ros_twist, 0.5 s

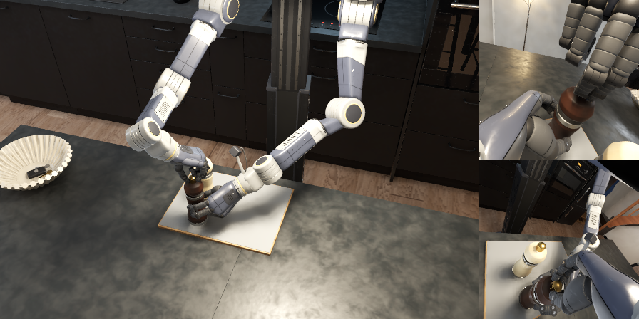R 525 -210 1097, 0 0 -100, -59 81 0, 15, tips 15 30 124, 23 60 126, 7 61 126, -10 41 66, -22 40 59. L 526 -206 993, -21 -80 -56, -97 25 0, 40, tips 16 -20 124, 24 -74 125, 6 -75 125, -10 -43 56, -22 -42 51. Base. Camera 1462 131 2014, -74 -16 -66, -18 98 -3

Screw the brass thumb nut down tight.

right_twist: {linear: {x: -0.001, y: 0.001, z: -0.002}, angular: {x: 0.00, y: 0.01, z: -1.48}}
right_gripper: {position: 0.000}
right_thumb: {thumb_x: 0.002, thumb_y: 0.010, thumb_z: -0.004}
right_index: {index_x: 0.001, index_y: -0.004, index_z: -0.001}
right_middle: {middle_x: -0.002, middle_y: -0.004, middle_z: -0.004}
right_ring: {ring_x: 0.000, ring_y: 0.000, ring_z: -0.009}
right_little: {little_x: 0.001, little_y: 0.000, little_z: -0.009}
left_twist: {linear: {x: 0.000, y: 0.000, z: 0.000}, angular: {x: 0.00, y: 0.00, z: 0.00}}
left_gripper: {position: 0.025}
left_thumb: {thumb_x: 0.000, thumb_y: 0.000, thumb_z: 0.000}
left_index: {index_x: 0.000, index_y: 0.000, index_z: 0.000}
left_middle: {middle_x: 0.000, middle_y: 0.000, middle_z: 0.000}
left_ring: {ring_x: 0.000, ring_y: 0.000, ring_z: 0.000}
left_little: {little_x: 0.000, little_y: 0.000, little_z: 0.000}
cmd_vel: {linear: {x: 0.000, y: 0.000}, angular: {z: 0.000}}
